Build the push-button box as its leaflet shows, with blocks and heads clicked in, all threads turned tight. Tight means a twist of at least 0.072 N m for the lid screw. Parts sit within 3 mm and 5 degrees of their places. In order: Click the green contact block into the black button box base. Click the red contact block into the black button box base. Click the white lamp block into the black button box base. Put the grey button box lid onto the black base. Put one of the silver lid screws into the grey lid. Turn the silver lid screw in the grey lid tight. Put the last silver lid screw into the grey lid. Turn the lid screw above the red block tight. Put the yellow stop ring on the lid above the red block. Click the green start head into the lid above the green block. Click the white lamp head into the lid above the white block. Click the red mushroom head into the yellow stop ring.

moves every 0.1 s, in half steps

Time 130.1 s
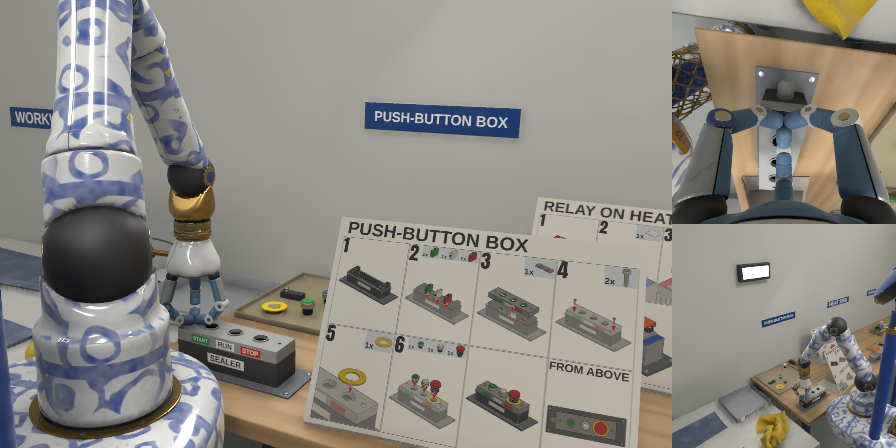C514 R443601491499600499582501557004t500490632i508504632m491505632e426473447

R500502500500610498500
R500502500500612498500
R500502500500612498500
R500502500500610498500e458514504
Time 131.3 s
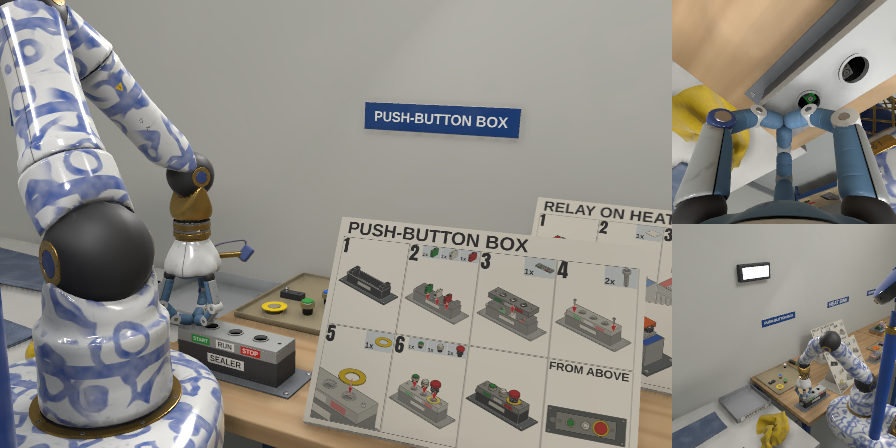C514 R443601491500600499477499403004t500490632i509504632m491505632e402483449

R500502498500600498500t500504498i495497497m505495496
R500502498500558500500t500501499i498499499m502499499
R500502500498506500500t500499500i501500500m499500500
R500502500498450500500t500498500i501501500m499501500
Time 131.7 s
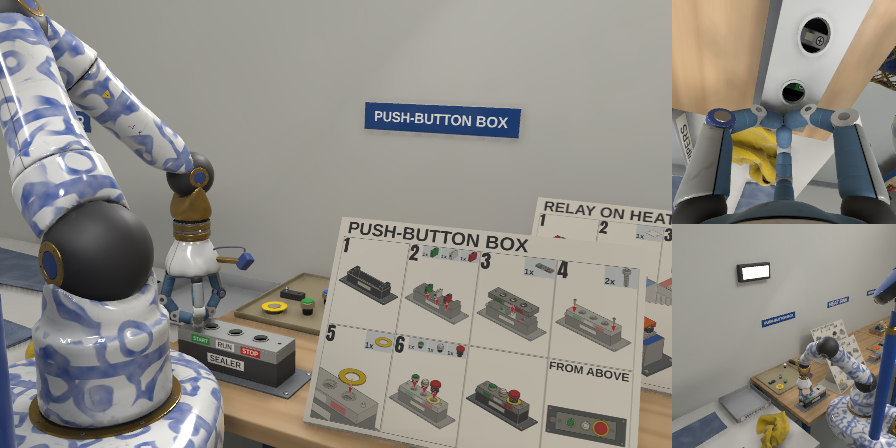C514 R443601491500600499438499421004t500490632i509504632m491505632e397487450

R500502500500410500500t500498500i502501500m498501500
R500500500500392502500t500497500i503502500m497502500
R500500500500392502500t500497500
R500500500500392502500
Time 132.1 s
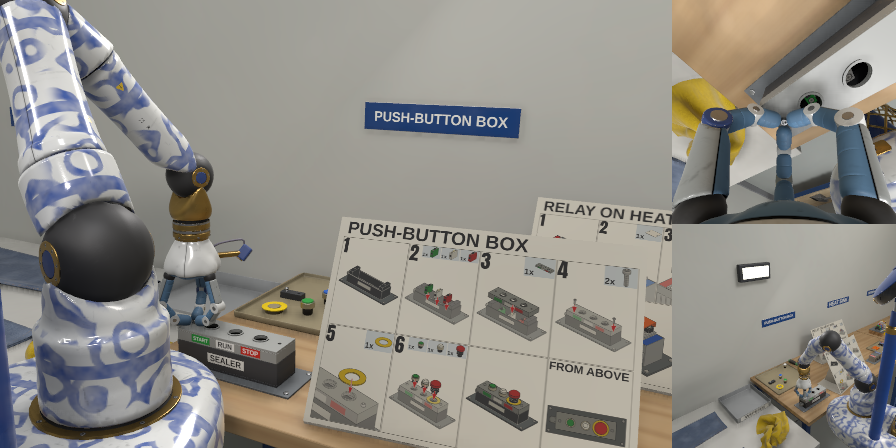C514 R443602491500600499504499400010t500487631i511506632m489507631e405481449

R500500500500392502500
R500500500500392502500t500499501
R500500500500392502500
R500500500500392502500
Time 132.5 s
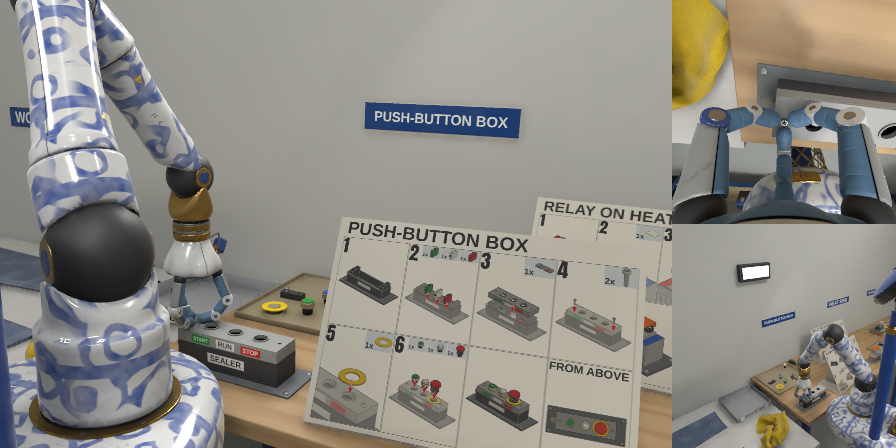C514 R442602491500600499573499432012t500486632i512506632m488507632e414477448

R500500500500390502500e534488498
R500500500500392502500
R500500500500392502500
R500500500500392502500
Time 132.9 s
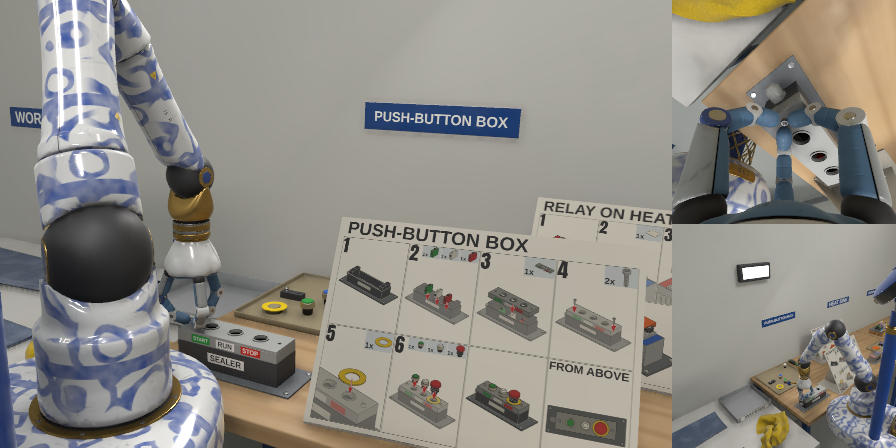C514 R442602491500600499600500504012t500486632i512507632m488507632e421474447

R500500500500392502500
R500500500500392502500
R502500500500392502500
R502498500500392502500
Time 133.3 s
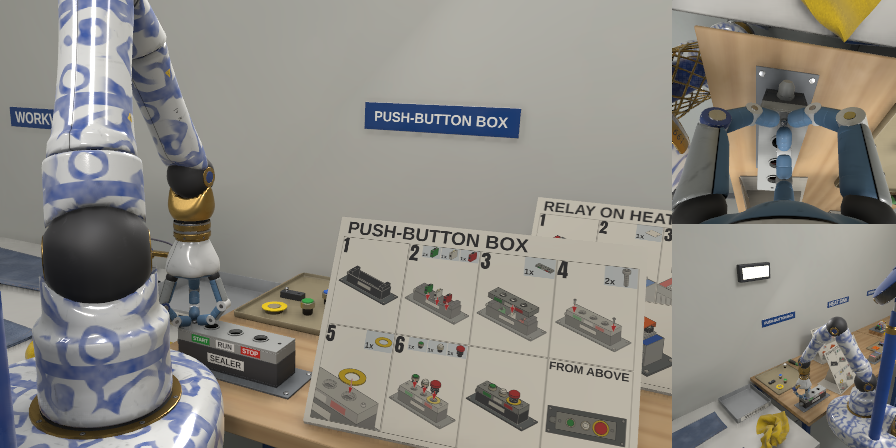C514 R442602491499600499568501574012t500486632i512507632m488507631e428473447

R500498500500392502500
R500500500500392502500
R500502500500392502500m499500501
R500500500500392500500i501501501e516500501
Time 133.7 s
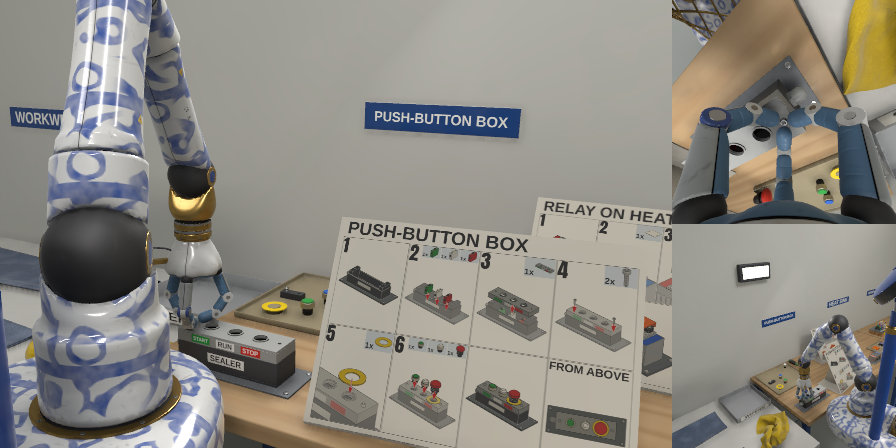C514 R442602491499600498496502600012t500486632i512507632m488507632e434472447

R500500500500392500500t500503501i498499501m502499501
R500500500500392502500t500504501i496498501m504498501
R502500500500392502500t500505500
R502502500500392502500t500505500i496498500m504498500
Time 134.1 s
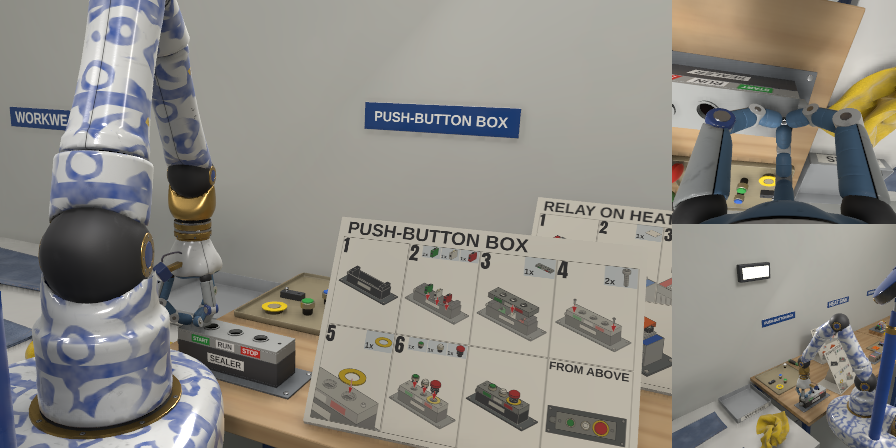C514 R443602491500600498426501567006t500489633i510506633m490505633e439472447

R500502500500402500500t500499500i500500499m502499500
R500502500500438500500t500502498i497497497m503499497
Rt500503497i496496496m505498496
R500502500t500503498m504499497
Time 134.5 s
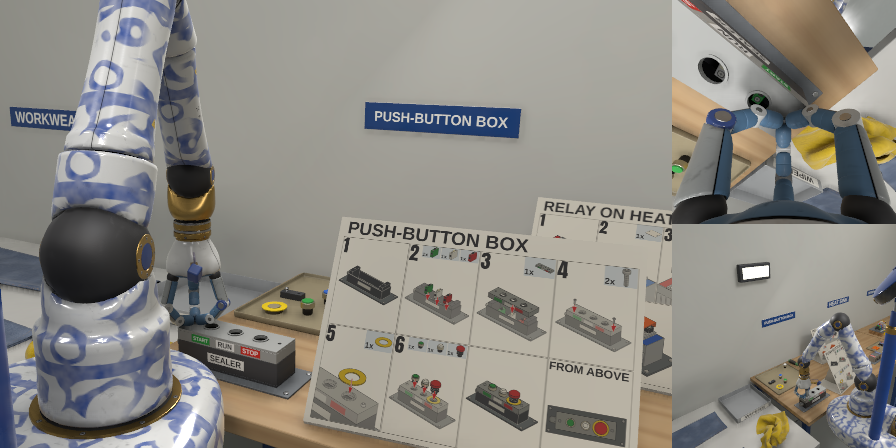C514 R443602491500600498404501526004t500490632i509506632m492504632e442472446

hold
R500500500500510500500
R500502500500548500500
R500502500500588500500
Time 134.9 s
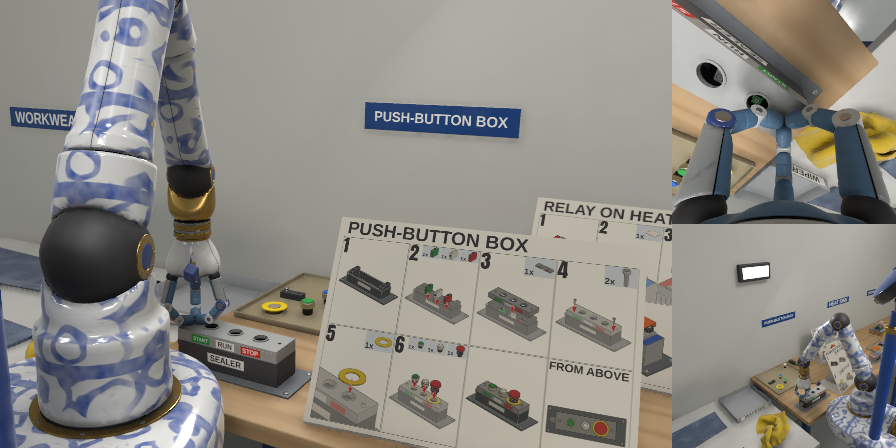C514 R443602491500600498408501539004t500490632i509505632m492505632e441472447

R500502500498608498500
R500502502498610498500
R500502502500610498500
R500502502500612498500e468502502
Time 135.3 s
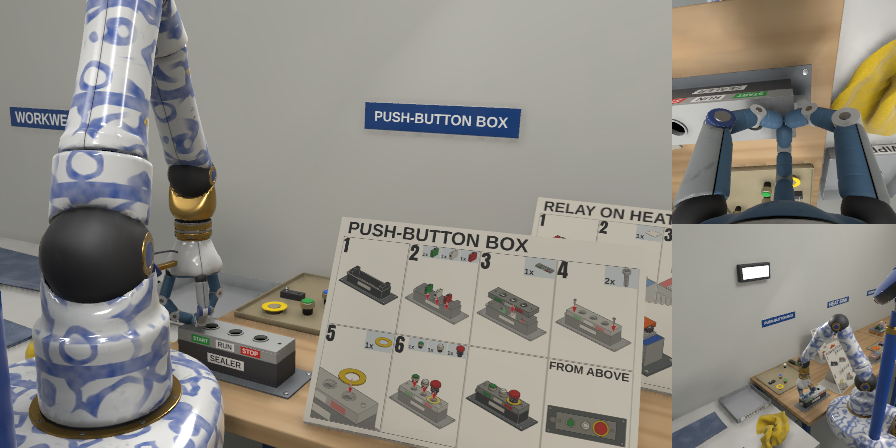C514 R443602491500600498461502592004t500490632i510504632m492505631e436472447

R500502502500612498500
R500502502500610498500
R500502500500610498500
R500502502500610498500t500504498i494499497m504497498
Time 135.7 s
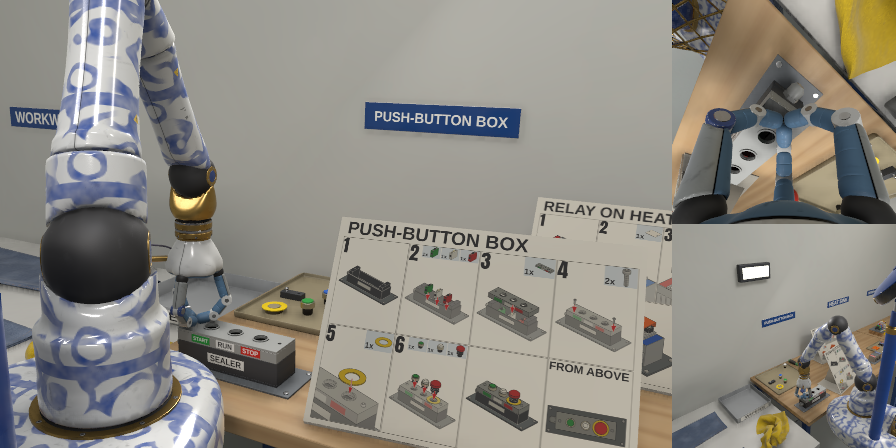C514 R443602491499600498539502592004t500490632i509504632m492505631e430473447

R500502502500610498500t500505497i493498496m504497497
R500502502500612498500
R500502502500612498500t500506496i493497495m506496495
R502502500500610498500
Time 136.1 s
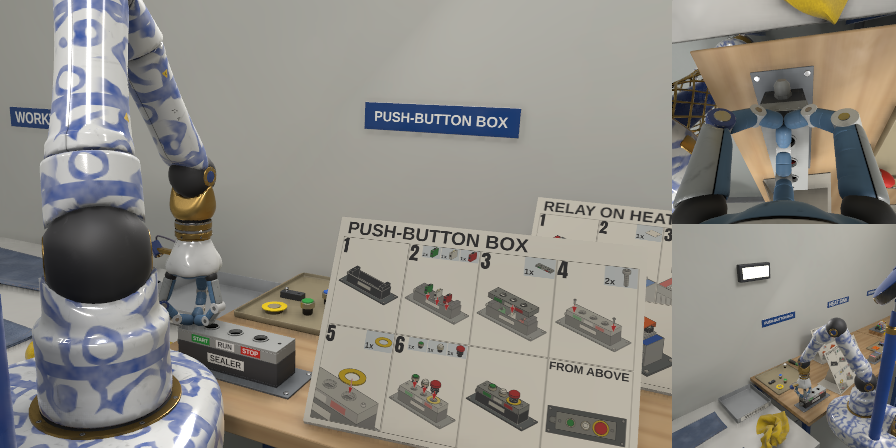C514 R443602491499600498593501538004t500490632i508505632m491504632e425474448

R502502500500610498500t500507496i492496495m508496495e460510504
R502502500500610498500
R500502500500610498500
R502504500500612498500
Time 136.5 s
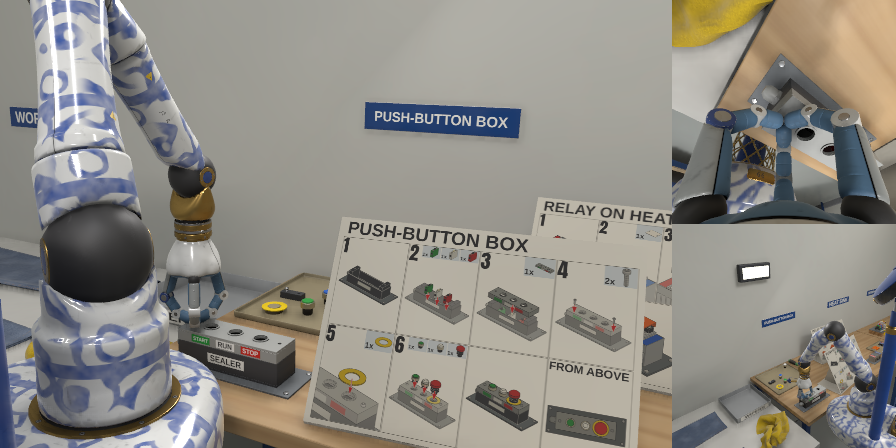C514 R443601491499600499592500461004t500490632i509505632m492505632e417476448

R502504500500612496500
R502504500500610496500
R502504500500610498500
R502504500500610498500
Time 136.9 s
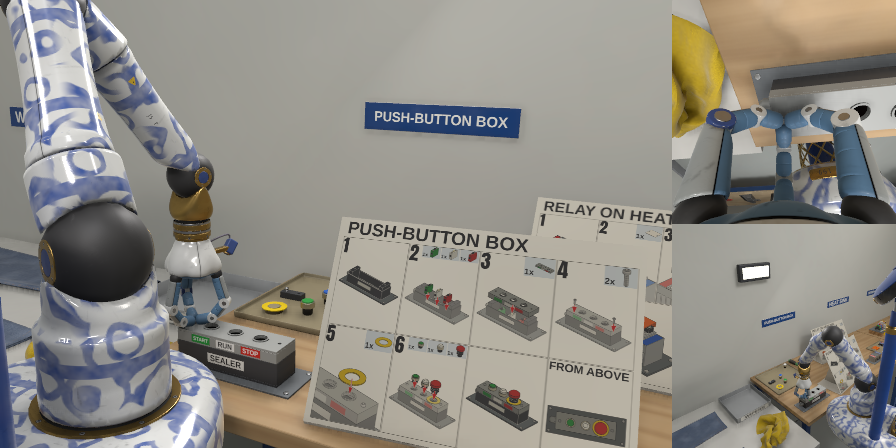C514 R443601491500600499537499407004t500490632i509505632m492505632e409479449

R502504500500612498500
R502504498500610498500
R502504498498610498500e448536509
R502504498498600498500t500504497i494497496m505496496
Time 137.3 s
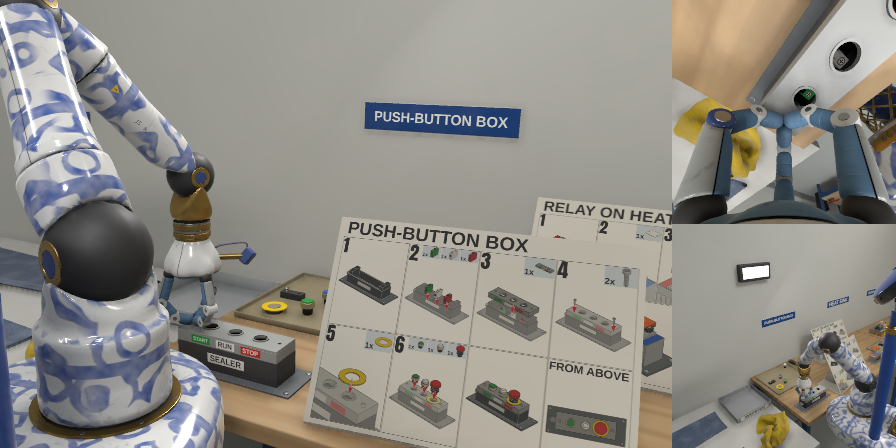C514 R443601491500600499460499408004t500490632i509504632m492505632e400484449

R502504500500560498500t500501499i498500499m501498499
R502504500500508500500t500499500i500501500m499499500
R502502500500450500500t500498500i501502500m498500500
R500502502500410500500t500497500i502502500m498500500
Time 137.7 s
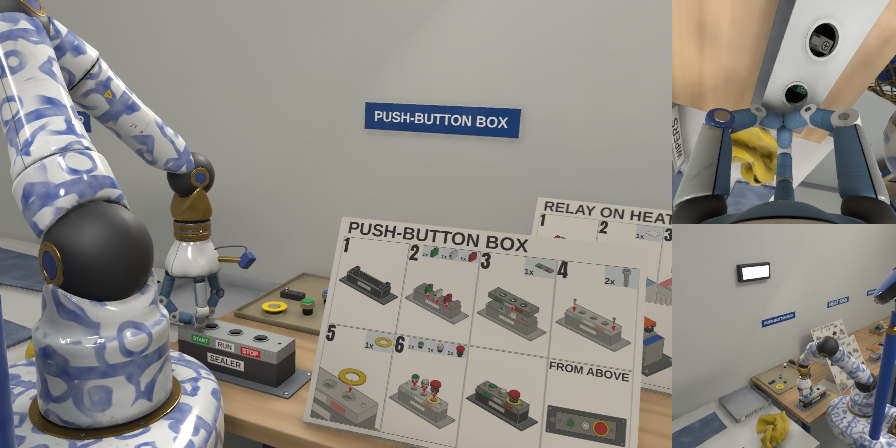C514 R443602491500600498450499413005t500489632i509504632m491506632e398486450

R500502502500392502500t500497500i503502500m497501500
R500500500500390502500t500496501i503502501
R500500500500390502500i503502501m497502501
R500500500500390502500
